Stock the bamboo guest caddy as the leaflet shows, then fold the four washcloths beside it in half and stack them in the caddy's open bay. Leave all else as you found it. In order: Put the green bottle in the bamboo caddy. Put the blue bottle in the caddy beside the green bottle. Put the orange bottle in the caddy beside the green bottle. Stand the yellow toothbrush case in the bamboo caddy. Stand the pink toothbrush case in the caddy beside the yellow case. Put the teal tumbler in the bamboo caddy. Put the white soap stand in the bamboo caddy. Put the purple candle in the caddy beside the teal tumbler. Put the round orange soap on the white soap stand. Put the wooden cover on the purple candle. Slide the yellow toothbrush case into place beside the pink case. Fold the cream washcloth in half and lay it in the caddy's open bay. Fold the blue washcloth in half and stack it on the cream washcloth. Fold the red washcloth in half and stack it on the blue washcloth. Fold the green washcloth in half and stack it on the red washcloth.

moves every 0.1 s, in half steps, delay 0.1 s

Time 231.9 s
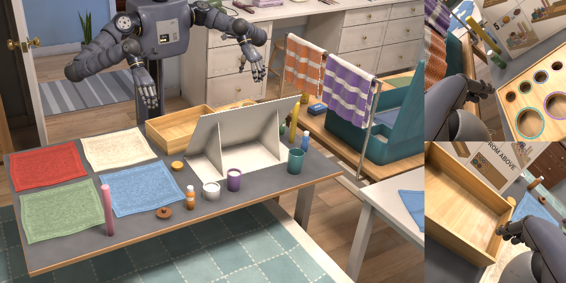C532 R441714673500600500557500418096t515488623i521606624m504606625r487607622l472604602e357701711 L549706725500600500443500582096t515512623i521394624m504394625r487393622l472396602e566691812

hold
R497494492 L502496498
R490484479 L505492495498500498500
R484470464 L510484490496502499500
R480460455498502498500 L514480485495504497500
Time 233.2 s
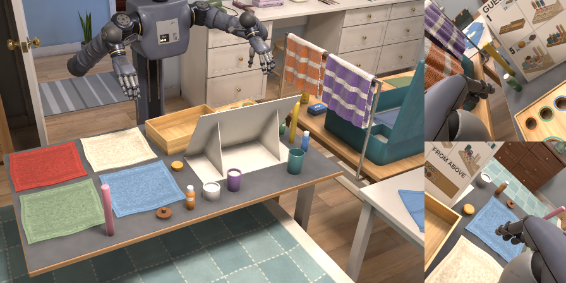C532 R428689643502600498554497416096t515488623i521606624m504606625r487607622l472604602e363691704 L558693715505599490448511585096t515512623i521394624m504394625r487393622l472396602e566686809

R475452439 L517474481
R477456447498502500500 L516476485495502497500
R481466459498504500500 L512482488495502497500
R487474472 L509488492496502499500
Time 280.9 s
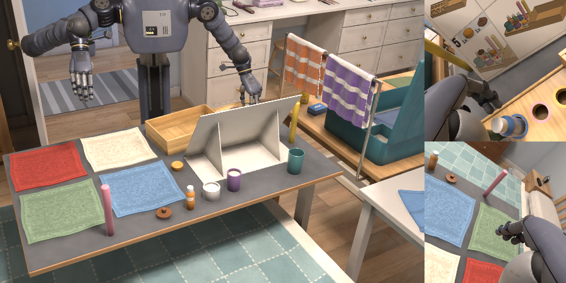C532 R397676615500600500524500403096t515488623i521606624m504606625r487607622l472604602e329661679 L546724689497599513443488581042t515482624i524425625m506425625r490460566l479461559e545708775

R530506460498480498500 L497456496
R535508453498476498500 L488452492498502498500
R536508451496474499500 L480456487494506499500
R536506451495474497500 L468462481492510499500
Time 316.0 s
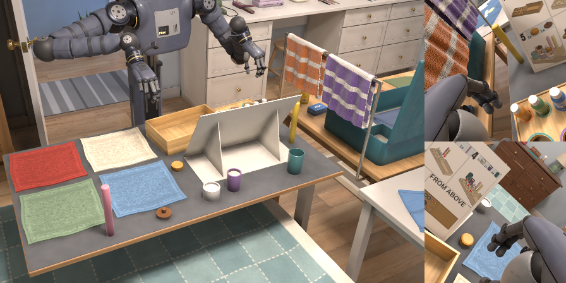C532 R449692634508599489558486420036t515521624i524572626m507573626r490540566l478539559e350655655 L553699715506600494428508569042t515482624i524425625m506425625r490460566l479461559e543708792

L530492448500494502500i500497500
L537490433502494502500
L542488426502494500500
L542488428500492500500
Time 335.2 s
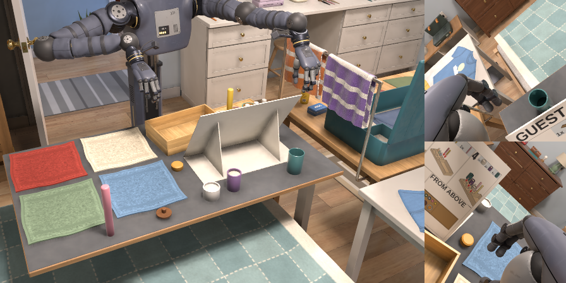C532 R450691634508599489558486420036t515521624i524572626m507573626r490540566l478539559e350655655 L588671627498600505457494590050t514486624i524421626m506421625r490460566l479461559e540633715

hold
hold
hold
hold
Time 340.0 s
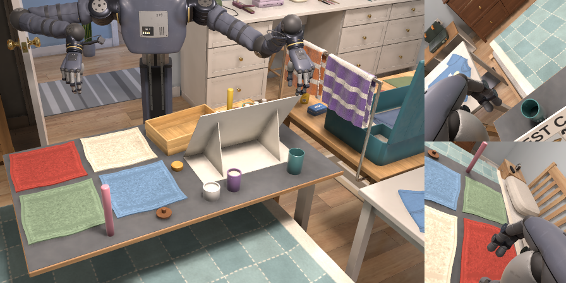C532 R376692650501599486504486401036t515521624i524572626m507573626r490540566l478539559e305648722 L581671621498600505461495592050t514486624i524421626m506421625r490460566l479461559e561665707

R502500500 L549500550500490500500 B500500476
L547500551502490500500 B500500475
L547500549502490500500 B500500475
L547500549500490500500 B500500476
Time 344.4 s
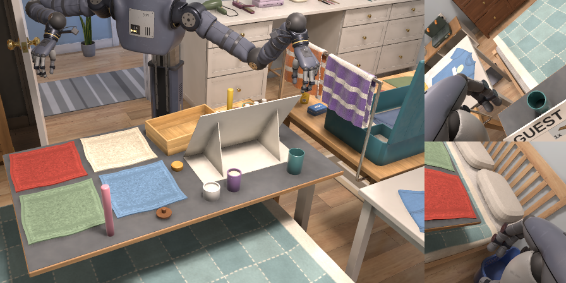C532 R336692685496599487464486408036t515521624i524572626m507573626r490540566l478539559e300655780 L587671626497600505458495591050t514486624i524421626m506421625r490460566l479461559e555676699

L503502481495496515500t500517500i500482500m500482500
L504502477493496517500t500516500
L506502475494496521500
L503502473492496524500
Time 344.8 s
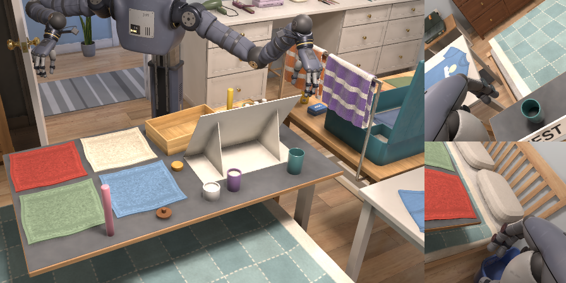C532 R336692685496599487464486408036t515521624i524572626m507573626r490540566l478539559e300655780 L587671622485599501457493590083t515502625i524404626m506404626r490460566l479461559e555674696

L503504471492496524500
L505502471492496522500
L505502471492496522500
L505504471492496524500
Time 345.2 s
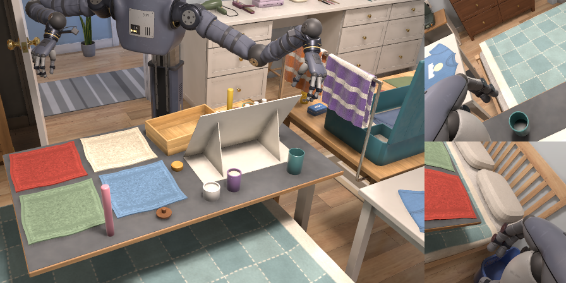C532 R336692685496599487464486408036t515521624i524572626m507573626r490540566l478539559e300655780 L587672615467594494456490589086t515504624i524403626m506403625r490460566l479461559e555670693

L505504471492496524500
L503504471492496524500
L503504471492496524500
L503502471492496522500
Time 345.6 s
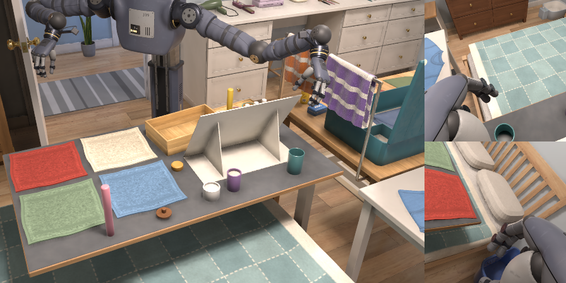C532 R336692685496599487464486408036t515521624i524572626m507573626r490540566l478539559e300655780 L587673608450586488456486589086t515504624i524403626m506403625r490460566l479461559e555665689

L504502475491496520500
L504504479493496517500
L503502483496496513500
L502500487497496509500
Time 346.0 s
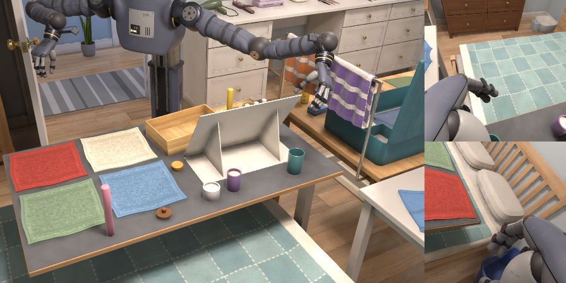C532 R336692685496599487464486408036t515521624i524572626m507573626r490540566l478539559e300655780 L588673603439577483455484588086t515504624i524403626m506403625r490460566l479461559e555660686

L501500494499498504500
L500500498498500502500
L500500500
hold
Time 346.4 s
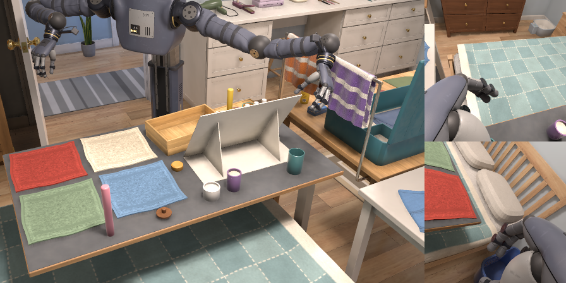C532 R336692685496599487464486408036t515521624i524572626m507573626r490540566l478539559e300655780 L588673602436575481455484588086t515504624i524403626m506403625r490460566l479461559e554658685

hold
Le492504489
Le482508477
Le478506469
Le476502470
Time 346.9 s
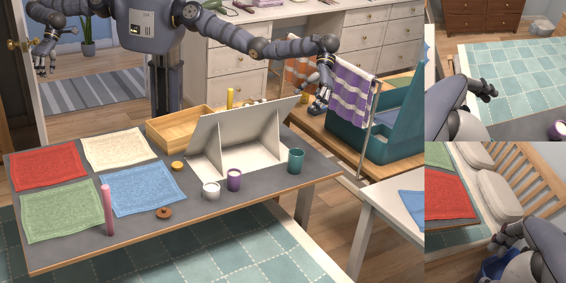C532 R336692685496599487464486408036t515521624i524572626m507573626r490540566l478539559e300655780 L588673602436575481455484588086t515504624i524403626m506403625r490460566l479461559e553659683

Le476498470
Le476494470
Le476490470
Le479486471
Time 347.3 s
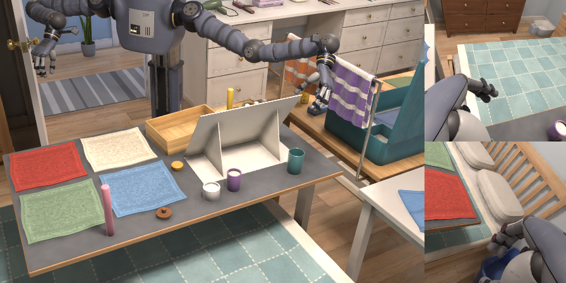C532 R336692685496599487464486408036t515521624i524572626m507573626r490540566l478539559e300655780 L588673602436575481455484588086t515504624i524403626m506403625r490460566l479461559e547658676

Le479484473
Le479482475
Le482478477
Le482474479
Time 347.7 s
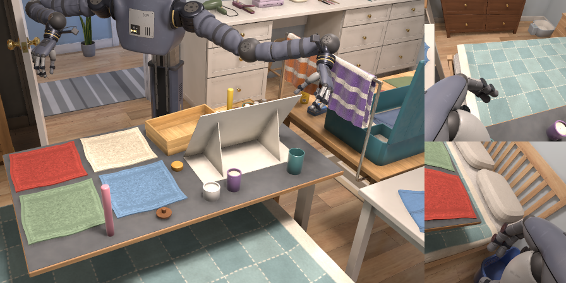C532 R336692685496599487464486408036t515521624i524572626m507573626r490540566l478539559e300655780 L588673601436575481455484588086t515504624i524403626m506403625r490460566l479461559e543655670

Le482472481
Le485468482
Le487468486
Le490464488
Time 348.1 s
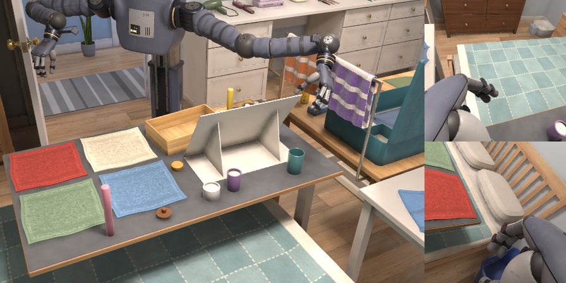C532 R336692685496599487464486408036t515521624i524572626m507573626r490540566l478539559e300655780 L588673601436574481455484588086t515504624i524403626m506403625r490460566l479461559e539649665

Le490464490
Le493472493
hold
hold
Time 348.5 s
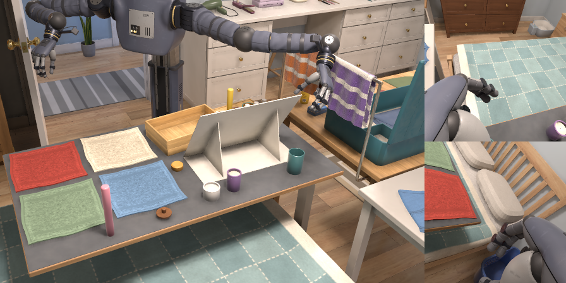C532 R336692685496599487464486408036t515521624i524572626m507573626r490540566l478539559e300655780 L588673601436574481455484588086t515504624i524403626m506403625r490460566l479461559e537642664

hold
hold
L500500500
L502500502
L507500503500498498500
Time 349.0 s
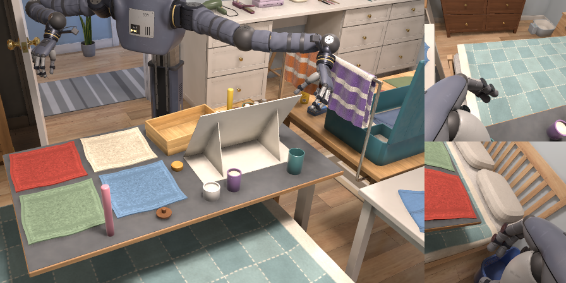C532 R336692685496599487464486408036t515521624i524572626m507573626r490540566l478539559e300655780 L588673601436575481455484588086t515504624i524403626m506403625r490460566l479461559e537642663

L513502504499496496500
L519502505497494496500e507512507
L526502508497492496500e510520510
L532502509497490494500e512522512
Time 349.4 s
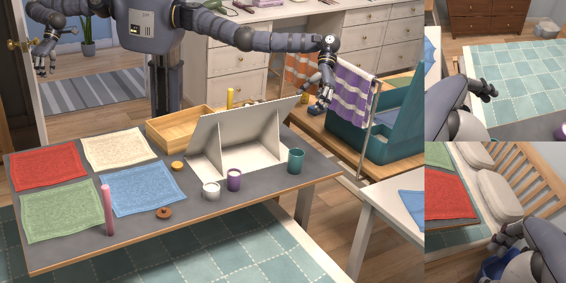C532 R336692685496599487464487408036t515521624i524572626m507573626r490540566l478539559e300655780 L591673602439576478452486586086t515504624i524403626m506403625r490460566l479461559e538643664

L534498508495490493500e515526514
L536496510495490493500e518528519
L536494510494492491500e520526523
L534490508492492489500e522526521
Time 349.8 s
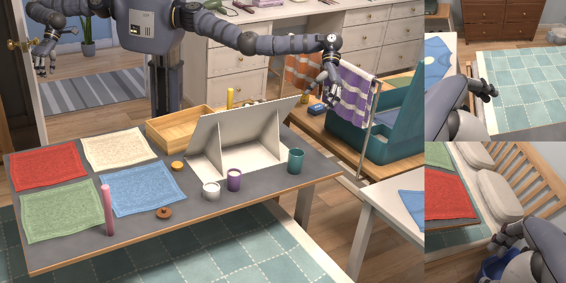C532 R336692685496599487464486408036t515521624i524572626m507573626r490540566l478539559e300655780 L599673604445579471445492583086t515504624i524403626m506403625r490460566l479461559e542648668

L532486509492494491500e521524527
L526482508492496491500e524524530
L519480505492498491500e524522532
L512480500495500493500e524516534
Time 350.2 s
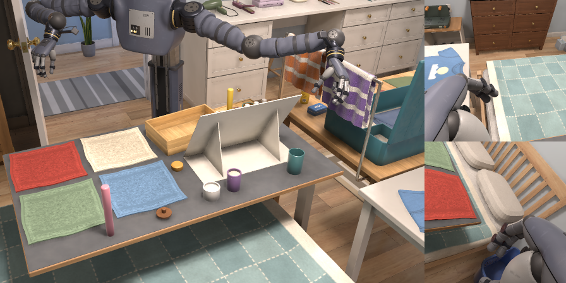C532 R336691685496599487464486408036t515521624i524572626m507573626r490540566l478539559e300655780 L606670605453581465441500581086t515504624i524403626m506403625r490460566l479461559e547653673

L504484497495502495500e524512532
L495484495495504497500e522510535
L488486492496506499500e522504533
L480492491498508502500e517502529
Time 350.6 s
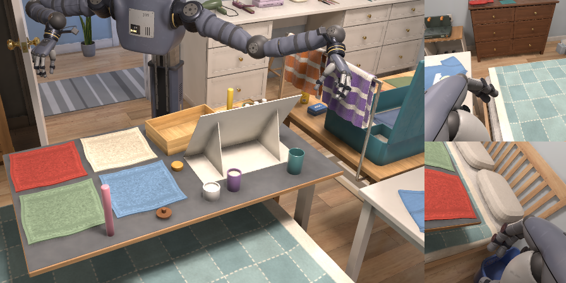C532 R336692685496599487464487408036t515521624i524572626m507573626r490540566l478539559e300655780 L606666605455582464443505582086t515504624i524403626m506403625r490460566l479461559e552656681

L474496490501508504500e519498529
L470502491503510506500e517494529
L470506491503508508500e517492526
L468510493504508510500e516490522
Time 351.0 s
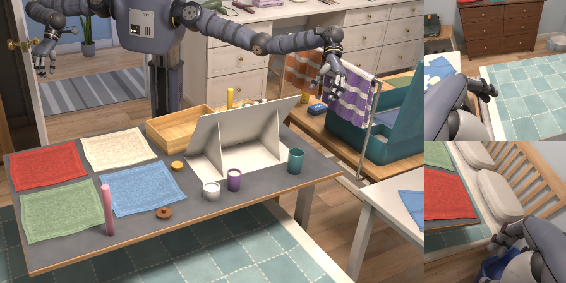C532 R336692685496599487464487408036t515521624i524572626m507573626r490540566l478539559e300655780 L600666603451581469449502586086t515504624i524403626m506403625r490460566l479461559e556655687

L468512493506506511500e513486518
L471514495508504511500e510486512
L473516497506504511500e511486514
L477514498506504511500e506486509
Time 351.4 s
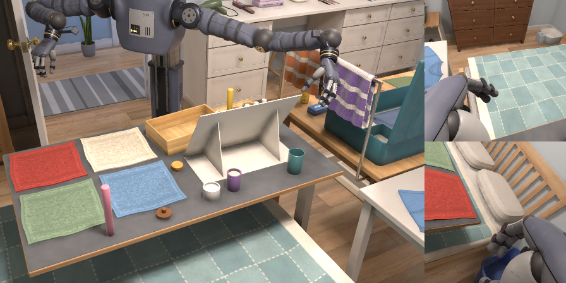C532 R336692685496599487464486408036t515521624i524572626m507573626r490540566l478539559e300655780 L593669601444579476453493588086t515504624i524403626m506403625r490460566l479461559e559653691

L480514499506502511500e505488507
L484510501506500509500e505490507
L488512502505500505500e505496503
L492506499503500504500e501498504
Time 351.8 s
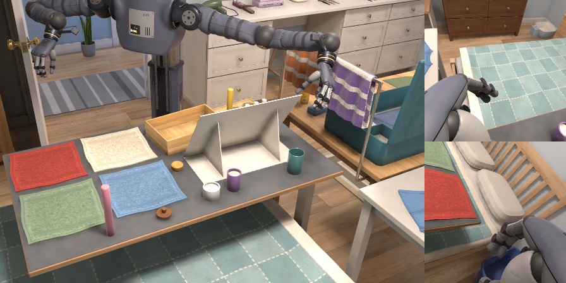C532 R336692685496599487464486408036t515521624i524572626m507573626r490540566l478539559e300655780 L589672602438576480454486588086t515504624i524403626m506403625r490460566l479461559e560650694

L494504499503500504500
hold
hold
hold
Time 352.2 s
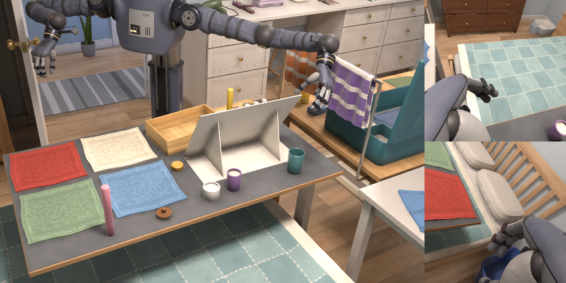C532 R336692685496599487464486408036t515521624i524572626m507573626r490540566l478539559e300655780 L588673601437575481455484588086t515504624i524403626m506403625r490460566l479461559e560650694

R500502500 L500502502
R500510500e500510500 L500510500e500512500
R500524500e500524500 L500524500e500524500
R500536500e500536500 L500536500e500536500
R500546500e500542502 L500546500e500544500
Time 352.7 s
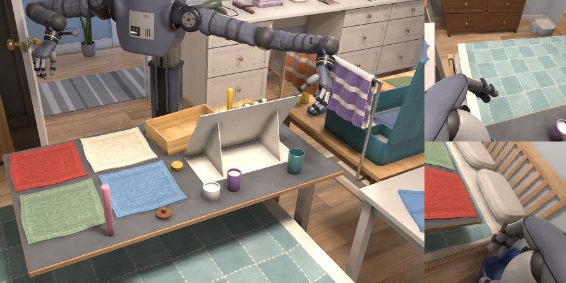C532 R336694685496599487464486408036t515521624i524572626m507573626r490540566l478539559e300657780 L588676602437575481455484588086t515504624i524403626m506403625r490460566l479461559e560652694

R500552500e500544502 L500550500e500548500
R500548500e500544502 L500548500e500546500
R500540500e500540500 L500540500e500540500
R500538500e500538500 L500536500e500538500
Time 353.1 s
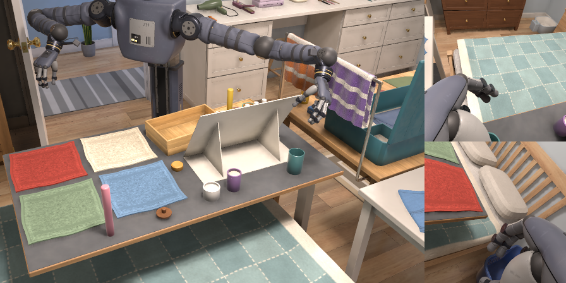C532 R336705685496599487464486408036t515521624i524572626m507573626r490540566l478539559e300667780 L588687602437575481455484588086t515504624i524403626m506403625r490460566l479461559e560662694

R498540502e500538500 L500538500e500540500
R500540502e500540500 L498540500e500542500
R500538500e500540500 L500538500e500540502
R500540500e500542500 L500540500e500540500
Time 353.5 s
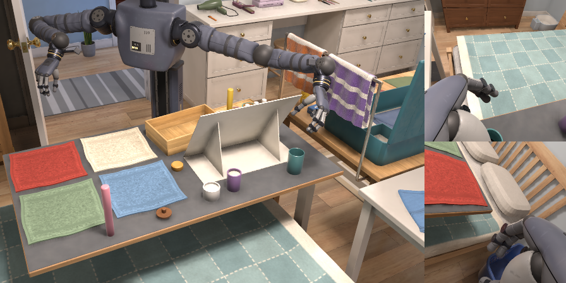C532 R336714685496599487464486408036t515521624i524572626m507573626r490540566l478539559e300676780 L588695601437575481455484588086t515504624i524403626m506403625r490460566l479461559e560671694

R500542500e500542500 L500540500e500542500
R500542500e500542500 L500540500e500542500
R500542500e500542500 L500542500e500542500
R500536500e500540500 L500536500e500538502
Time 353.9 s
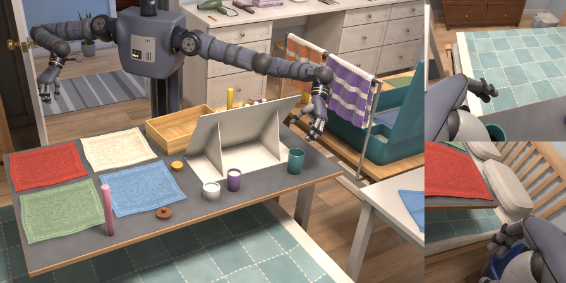C532 R336723685496599487464486408036t515521624i524572626m507573626r490540566l478539559e300685780 L588704601437575481455484588086t515504624i524403626m506403625r490460566l479461559e560681694

R500526500e500538498 L500526502e502532502
R498512500e500524500 L500514502
Re502506498
hold
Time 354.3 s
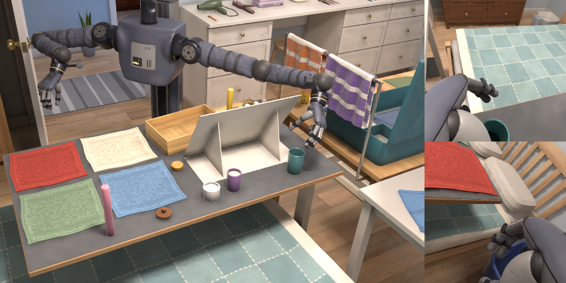C532 R336729685496599487464486408036t515521624i524572626m507573626r490540566l478539559e300693780 L588711602437575481455484588086t515504624i524403626m506403625r490460566l479461559e560687694

L500502500
hold
R500502500
L500502500
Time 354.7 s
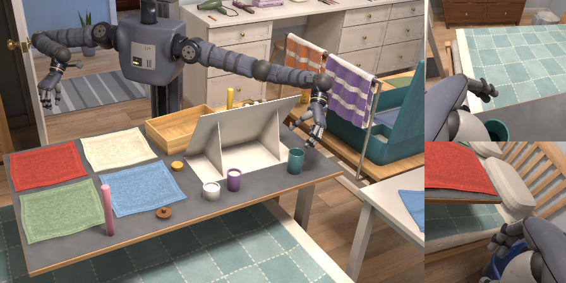C532 R336729685496599487464486408036t515521624i524572626m507573626r490540566l478539559e300692780 L588710602437575481455484588086t515504624i524403626m506403625r490460566l479461559e560687694

L500506500
L498514500
L498522500
L500524500
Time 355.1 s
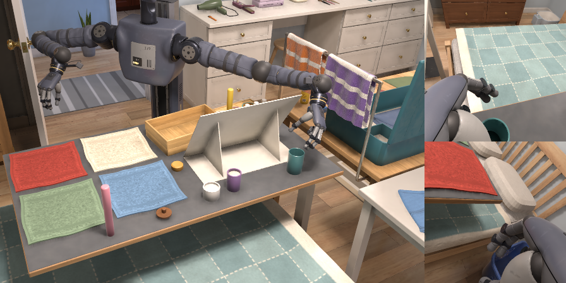C532 R336729685496599487464486408036t515521624i524572626m507573626r490540566l478539559e300692780 L588713602437575481455484588086t515504624i524403626m506403625r490460566l479461559e560688694

L500524500
L500524500
L500524498498502500500
L498520500
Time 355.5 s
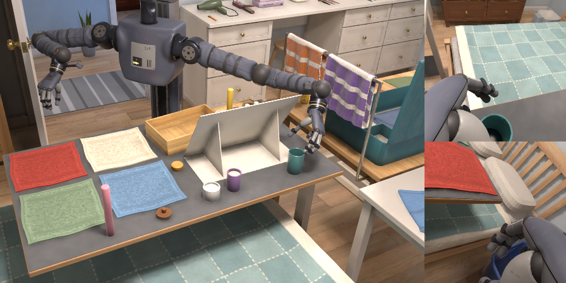C532 R336729685496599487464486408036t515521624i524572626m507573626r490540566l478539559e300692780 L588718601437575481455484588086t515504624i524403626m506403625r490460566l479461559e560691694

L498512500500500500500
L500506500
hold
hold
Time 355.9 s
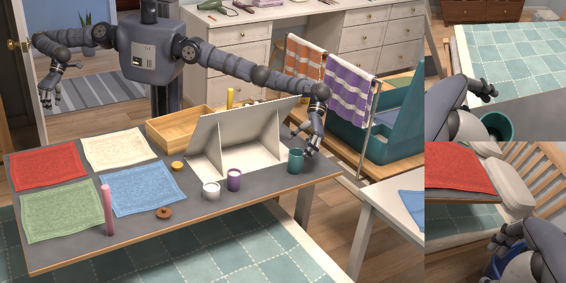C532 R336729685496599487464486408036t515521624i524572626m507573626r490540566l478539559e300692780 L588720601436575481455484588086t515504624i524403626m506403625r490460566l479461559e560693694

L500500500
L500504500
L500510500
L502518502
L502522502
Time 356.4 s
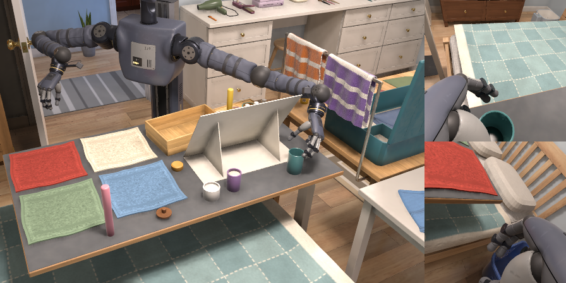C532 R336729685496599487464486408036t515521624i524572626m507573626r490540566l478539559e300692780 L588722601436575481455484588086t515504624i524403626m506403625r490460566l479461559e560694694

L502524500
L502526500
L502524500
L502524502
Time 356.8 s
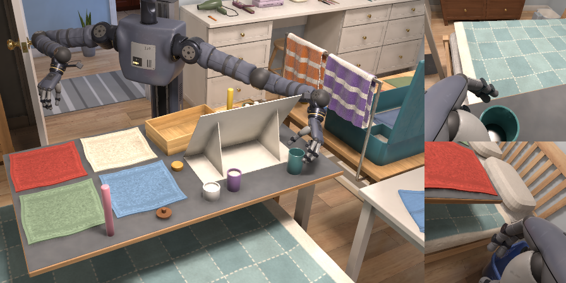C532 R336729685496599487464486408036t515521624i524572626m507573626r490540566l478539559e300692780 L588727601436575481455484588086t515504624i524403626m506403625r490460566l479461559e559696693

L500518502
L500510500
L500504500
hold
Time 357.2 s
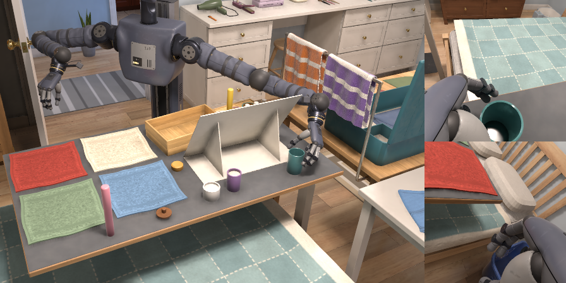C532 R336729685496599487464486408036t515521624i524572626m507573626r490540566l478539559e300692780 L588731602436575481455484588086t515504624i524403626m506403625r490460566l479461559e558698693

hold
hold
Lt500495500i500503500m500505500
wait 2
Lt500496500i500503500m500505500
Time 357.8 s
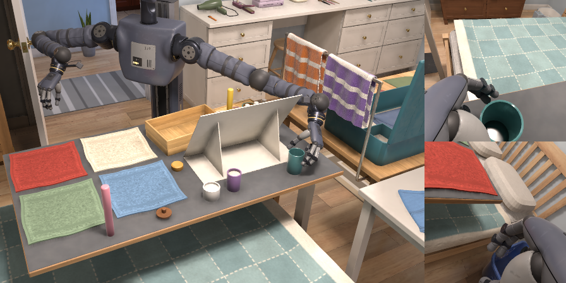C532 R336729685496599487464486408036t515521624i524572626m507573626r490540566l478539559e300692780 L588731602436575481455484588080t515500625i524405626m506407625r490460566l479461559e558698693

Lt500496500m500505500
Lt500496500i500503500m500505500
Lt500496500i500503500m500505500
Lt500496500m500505500
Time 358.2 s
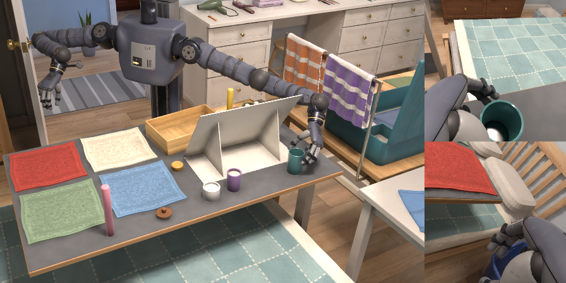C532 R336729685496599487464486408036t515521624i524572626m507573626r490540566l478539559e300692780 L588731602436575481455484588071t515496625i524408626m506412625r490460566l479461559e558698693

Lt500496500i500503500m500505500
Lt500496500i500503500m500505500
Lt500496500m500505500
Lt500496500i500503500m500500499
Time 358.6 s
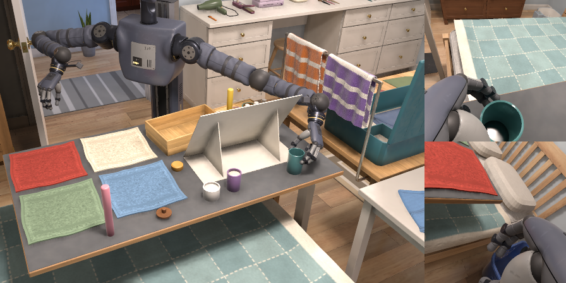C532 R336729685496599487464486408036t515521624i524572626m507573626r490540566l478539559e300692780 L588731602436575481455484588062t515491625i524412626m506418626r490460566l479461559e558698693

Lt500501500i500503500m500499500
hold
Li500503500
Li500503500
Li500504500
Li500504500
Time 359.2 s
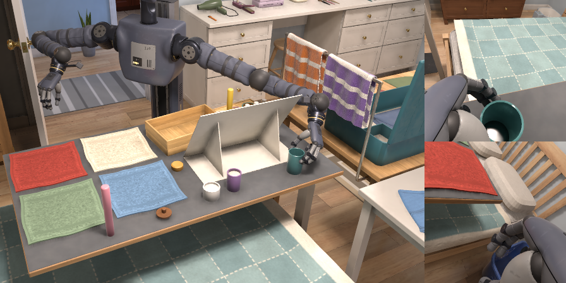C532 R336729685496599487464486408036t515521624i524572626m507573626r490540566l478539559e300692780 L588731602436575481455484588060t515492625i524417626m506417626r490460566l479461559e558698693

Li500504500
Li500505500
Lt500499500i500501500m500501500
Lt500489500i499505499m500506499r500500499l500500499
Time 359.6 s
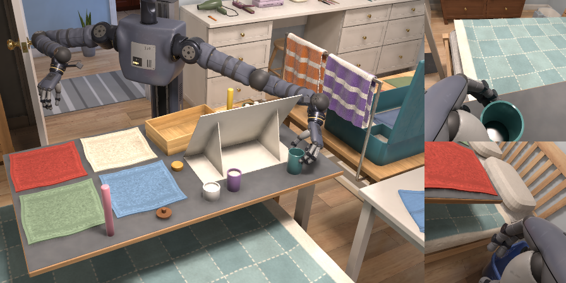C532 R336729685496599487464486408036t515521624i524572626m507573626r490540566l478539559e300692780 L588731602436575481455484588058t515492625i524421626m506417626r490460566l479461559e558698693

Lt501479498i499509498m500510498r500500497l500500497
Lt502473496i499513498m500513497l501500497
Li499513498r500500497
Lt502473495i499515497m499514497r500500497l501499497
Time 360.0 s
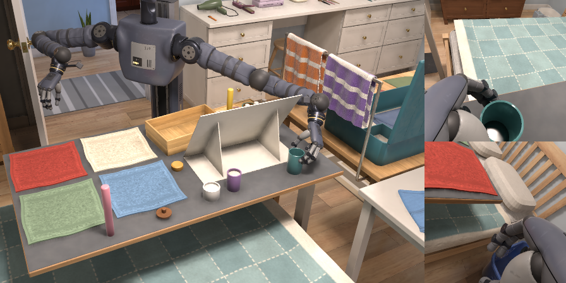C532 R336729685496599487464486408036t515521624i524572626m507573626r490540566l478539559e300692780 L588731602436575481455484588054t515489625i524422625m506419625r490460563l479461557e558698693

hold
Lr500500497
Lr500500497l500500498
hold
hold
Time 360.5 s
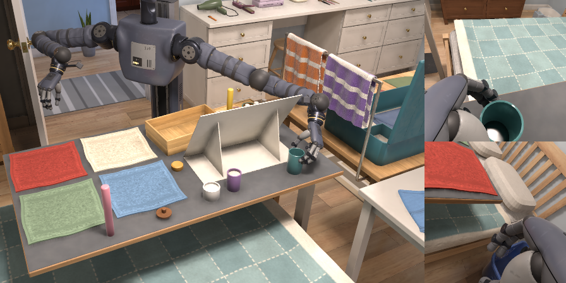C532 R336729685496599487464486408036t515521624i524572626m507573626r490540566l478539559e300692780 L588731602436575481455484588053t515489624i524422625m506419625r490460559l479460554e558698693

Li498515498m500513497r500499498l500499498
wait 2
L500496500r499499499l500499499
L500490500
L500484500
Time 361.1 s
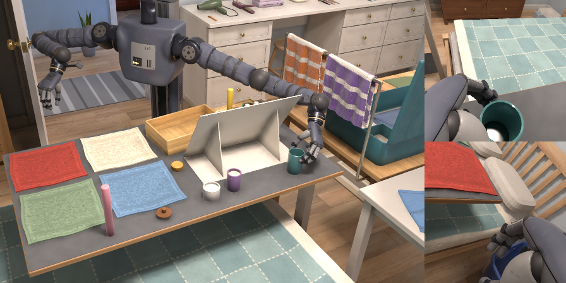C532 R336729685496599487464486408036t515521624i524572626m507573626r490540566l478539559e300692780 L588731602436575481455484588053t515489624i524422626m506419625r490459557l479459551e558698693

L500480500r500498499
L500478502
L500478502
L500478500
